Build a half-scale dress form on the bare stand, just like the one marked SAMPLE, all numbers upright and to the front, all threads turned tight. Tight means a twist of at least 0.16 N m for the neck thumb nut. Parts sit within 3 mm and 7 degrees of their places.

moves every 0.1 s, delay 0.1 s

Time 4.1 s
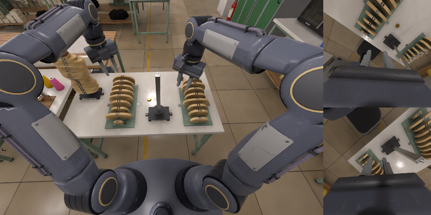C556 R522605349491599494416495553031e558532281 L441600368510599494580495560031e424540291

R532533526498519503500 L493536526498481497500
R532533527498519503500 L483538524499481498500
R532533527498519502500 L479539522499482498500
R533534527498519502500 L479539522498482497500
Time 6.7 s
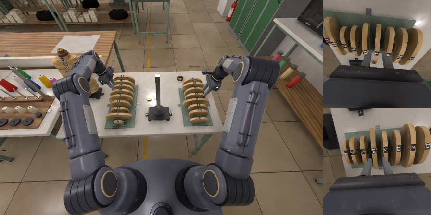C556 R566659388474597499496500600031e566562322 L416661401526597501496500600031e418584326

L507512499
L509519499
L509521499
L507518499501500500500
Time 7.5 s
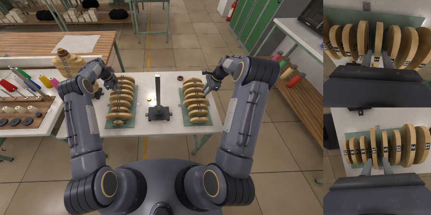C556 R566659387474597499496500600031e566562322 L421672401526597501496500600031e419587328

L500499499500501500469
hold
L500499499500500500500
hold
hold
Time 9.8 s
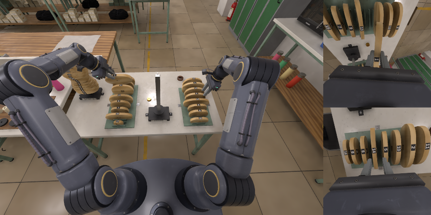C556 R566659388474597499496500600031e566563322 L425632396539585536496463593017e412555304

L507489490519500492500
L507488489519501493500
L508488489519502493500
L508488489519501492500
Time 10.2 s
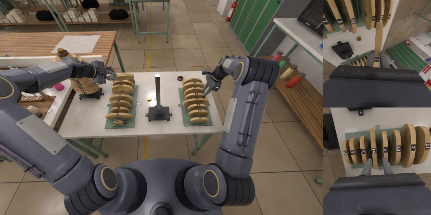C556 R566659388474597499496500600031e566563322 L428627393547568557492440579017e403551291

L508488489519501492500
L507487488519501493500
L508487487519501494500
L513482486517500496500
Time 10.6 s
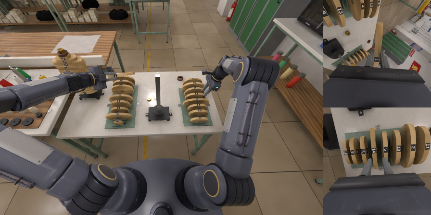C556 R567659388474597499496500600031e566563322 L431623388553545571485422561017e390556280

L519475484516498498500
L527467481514496502500
L532462477513495504500
L535458475512494506500e474551493
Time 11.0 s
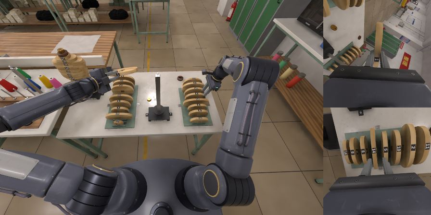C556 R567659388474597499496500600031e566563322 L440612381550529582483411542017e376569269

R500500499 L534459477512493506500e485539508
L537461477512493506500e495526521
L540467478512493506500
L543482479511493506500
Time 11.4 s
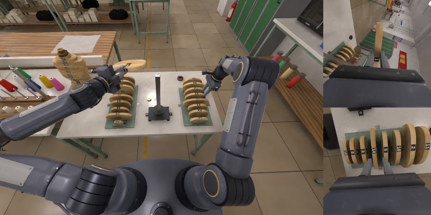C556 R566659388474597499496500600031e566563322 L455597372539519590488404526017e369584271

L549493480511493506500
L552501480511493506500
L550503482510493505500e550492571
L546503482509494505500e558493565
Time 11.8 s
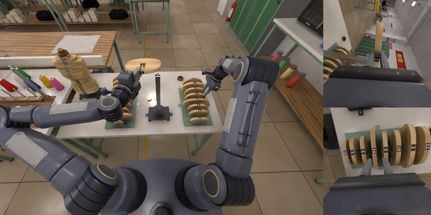C556 R566659388474597499496500600031e565563322 L475594364529508595495401510017e378584294

L540503484507495504500
L527502488505497503500
L515501493503498502500
L505500497
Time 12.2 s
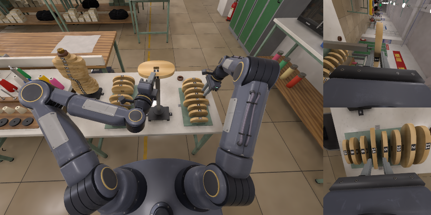C556 R566659388474597499496500600031e565563322 L489596358523500597500400500017e399581315

hold
hold
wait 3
L499500499
hold
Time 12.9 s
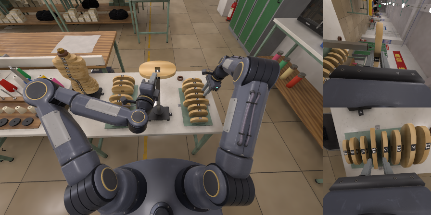C556 R566659388474597499496500600031e565563322 L490596358522500598500400500017e402581317

hold
L500499499
hold
L500501499
L500505499
L500510499
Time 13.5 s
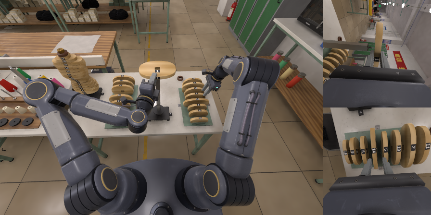C556 R566659388474597499496500600031e565563322 L490596358522500598500400500017e402581317

L499514499
L499521499
L499529499
L500538499e506530514
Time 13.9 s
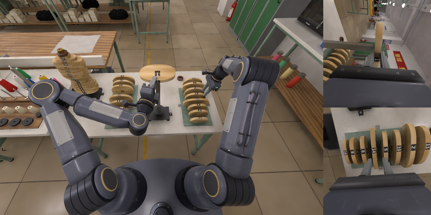C556 R566659388474597499496500600031e565563322 L490603359522500598500400500017e403585319

L500546499e506538515
L500553499
L500554498
L500555498
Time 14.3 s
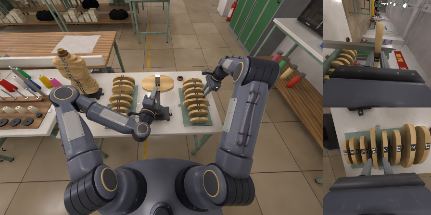C556 R566660388474597499496500600031e565563322 L490622359522500597500400500017e406599325

L500554499
L500554500
L499555499
L500554499
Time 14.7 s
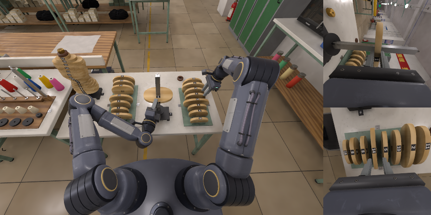C556 R566660388474597499496500600031e565563322 L490645358522500598500400500017e410616328

L500554499
L500550499
L499545499
L499535499
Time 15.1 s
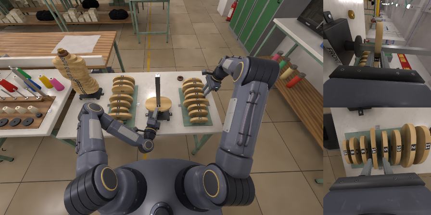C556 R566660388474597499496500600031e565563322 L490667358522500598500400500017e413631327

L500521499
L500509499500500500510
L499502499500500500506
L499500499
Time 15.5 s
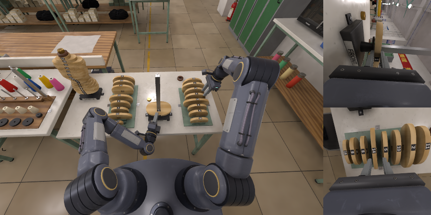C556 R566660388474597499496500600031e565563322 L490678358522500597500400500017e415637326

hold
hold
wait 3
L499499495
L497498490
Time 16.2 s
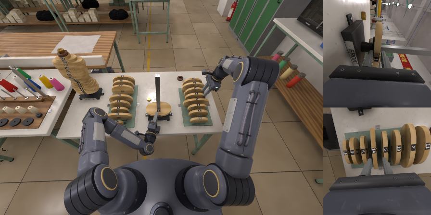C556 R566660388474597499496500600031e565563322 L490678358522500597500400500023e415637326

L493492486498500500500
L488484486494500500508
L481473493490498500500
L477466502486496500500
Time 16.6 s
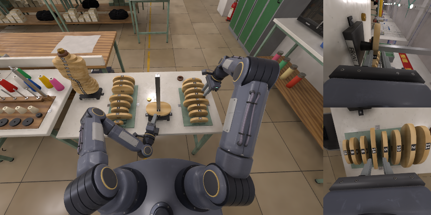C556 R566660388474597499496500600031e565563322 L487675354522504597500400504023e412635325

L478464511484494500500
L480468516484492500500
L481470519483490501500
L481470519483489502500
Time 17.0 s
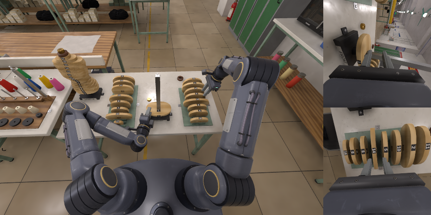C556 R566660388474597499496500600031e565563322 L478661358514525596499403525031e401618323

L482472518483490501500
L482472518483490501500
L482471518483489501500
L482471517483489501500e497467489
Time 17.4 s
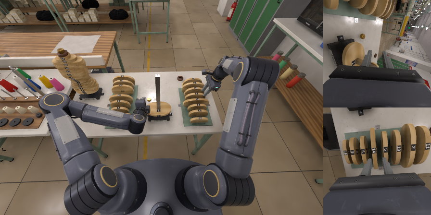C556 R566660388474597499496500600031e565563322 L470649366500548588495412548031e396599318

L482472517482490501500e497473489
L479475518482492500500e498478489
L476485519483496498500e492489488
L470497522483500496500e483502486
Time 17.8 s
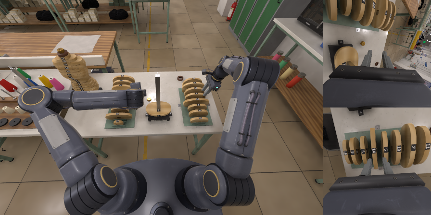C556 R566659388474597499496500600031e565563322 L462637374488569572488427567031e394586313

L464508524483503493500e479512485
L461514525484506492500e480520488
L460517525484507492500e485523493
L461517525484507492500e492525500
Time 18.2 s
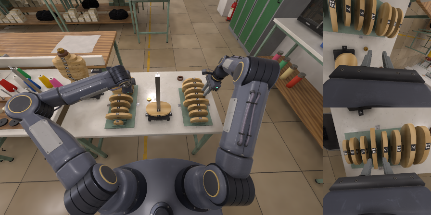C556 R566659388474597499496500600031e565563322 L448639384496585553485447584031e387589307

L461516525484507491500e499524506
L460515525484507491500e506524512
L462514524485507492500
L465513523485507493500
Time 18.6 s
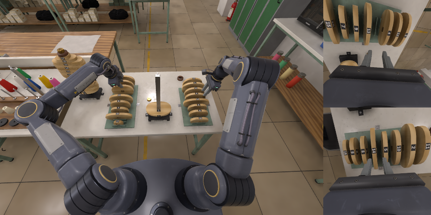C556 R566659388474597499496500600031e566563322 L432646395512594531489471595031e386599309

L471515519487506494500
L476517514488504495500
L482519509490503497500
L490518504492501499500
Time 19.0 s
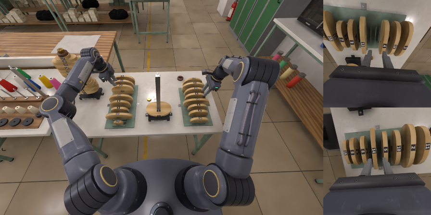C556 R566659387474597499496500600031e566563322 L419653403524597510495491599031e397605320

L496514500495500500500
L498507498
L500502498
hold
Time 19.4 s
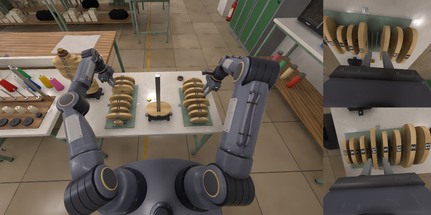C556 R566659387474597499496500600031e565562322 L416659404526596501496500600031e405608325

L500499499
hold
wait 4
L501499498
hold
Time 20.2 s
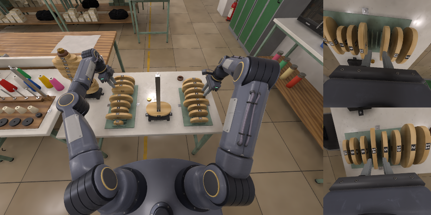C556 R566659387474597499496500600031e566563322 L416659405526597501496500600031e405608325

hold
hold
B505500500
B518500500
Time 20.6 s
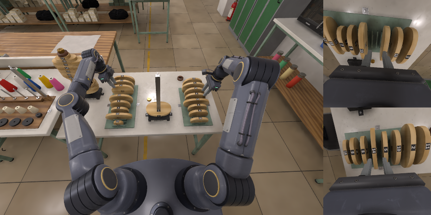C556 R566659387474597499496500600031e566563322 L416659404526597501496500600031e405608325

B533500500
B545500500
B550500500
B548500501
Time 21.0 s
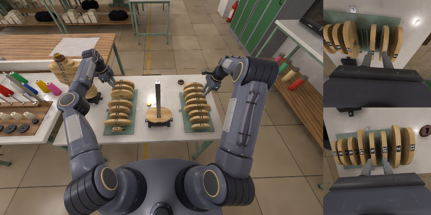C556 R566660388474597499496500600031e566563320 L416660405526597501496500600031e406608323

R500497496500500500500 B541500501
B528500500
B513500500
hold
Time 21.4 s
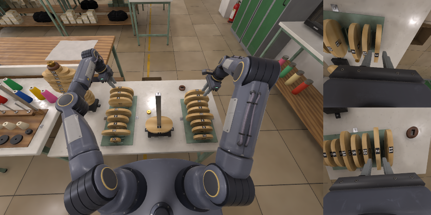C556 R566660386474597499496500600031e566562319 L416660404526597501496500600031e405608323

R500498498
hold
hold
hold
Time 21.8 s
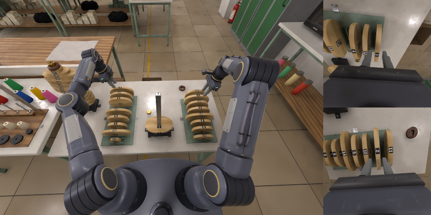C556 R566659387474597499496500600031e565562322 L416659404526597501496500600031e405608325

hold
hold
R498503499 L503503499
R495508500 L506507499
R493514500 L508512499
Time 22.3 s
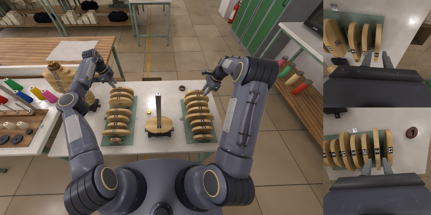C556 R566660388474597499496500600031e565563322 L417660405526597501496500600031e405608325

R492516500 L508515499
R493517499 L507516498
R495516499 L506515498500501500500
R497512499 L504511499
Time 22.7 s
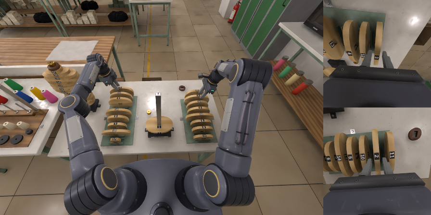C556 R563667388474597499496500600031e564566324 L420667404526597501496500600031e405611325

R498507499 L503507499
R499503498
hold
hold
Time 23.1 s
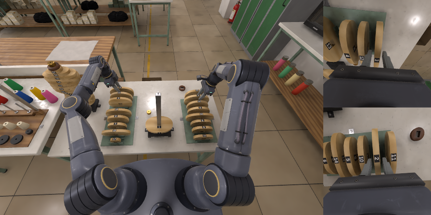C556 R562670388474597499496500600031e564567325 L421670405526597501497500600031e405613325

R500499499500500500469 L500499499500500500469
hold
hold
hold
hold
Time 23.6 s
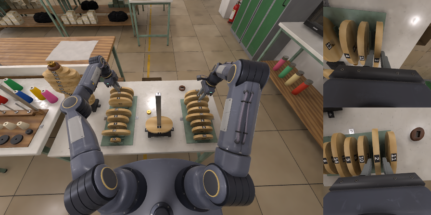C556 R562670388474597499496500600030e564567325 L421670405526597501497500600017e405613325

hold
hold
hold
R501494499 L500494498
R501488499 L500488498
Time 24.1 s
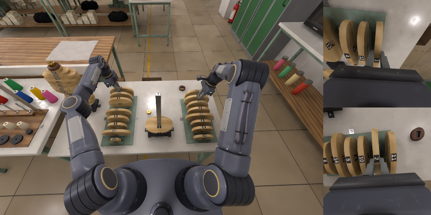C556 R562670388474597499496500600017e564567325 L421670405526597501497500600017e405613325

R500476499 L500476498
R499466499 L501466499
R500457500 L501458499
R501455499 L501456498
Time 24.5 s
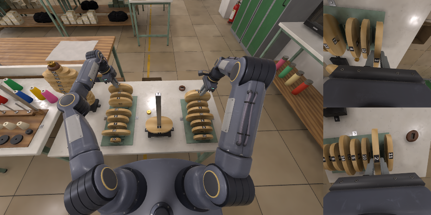C556 R562659388474597499496500600017e564563322 L421659405526597501497500600017e405609325

R500454499 L500454498
R500456499 L500456498
R500464499 L501464499
R500476499 L501476498
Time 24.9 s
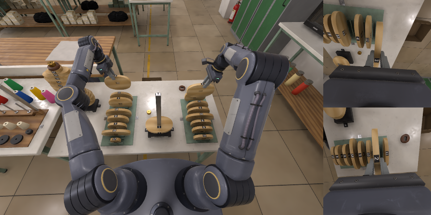C556 R562641388474597499496500600017e563556317 L421641405526597501497500600017e409599327

R500487499 L500487498
hold
hold
hold
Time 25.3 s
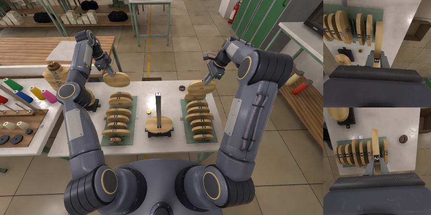C556 R562636388474597499496500600017e563554315 L421636405526597501497500600017e413596327

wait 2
B496500500
L501499498 B484500500
B468500500
B455500500
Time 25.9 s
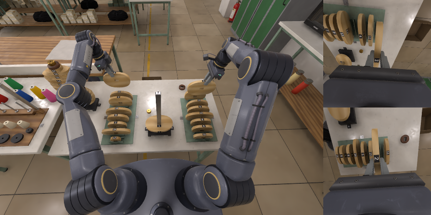C556 R562637387474597498496501600017e563554315 L421637404526597500497501600017e412595327

B448500500
B449500500
B456500500
B469500500
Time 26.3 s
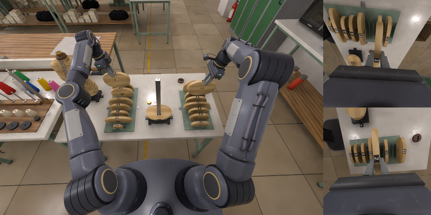C556 R562636388474597499496500600017e563553318 L421636405526597501497500600017e412595330

B486500500
R500500502
hold
hold
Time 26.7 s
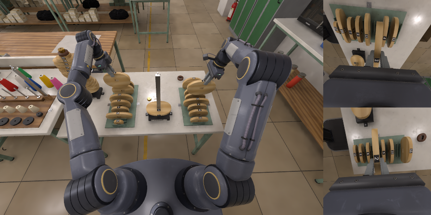C556 R562637388474597499496500600017e563554315 L421637405526597500497500600017e413596328

hold
hold
hold
hold
